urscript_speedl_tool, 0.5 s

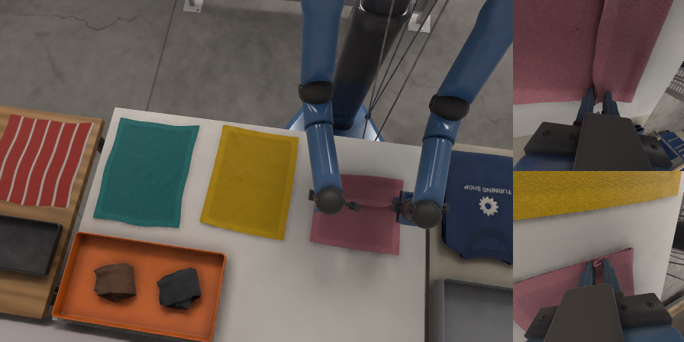R 192 1176 314, 5 94 34, 13 -34 93, 20. L 435 1175 277, 5 94 34, 13 -34 93, 20. Base. Camera 2039, -1 95 32, 100 1 0

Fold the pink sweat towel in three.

speedl(in_tool([0.000, -0.012, -0.006, 0.12, 0.01, 0.00]), a=5) # right
rq_move(201) # right
speedl(in_tool([-0.001, -0.012, -0.004, 0.12, 0.00, 0.00]), a=5) # left
rq_move(202) # left
set_base([0.000, 0.000, 0.000])
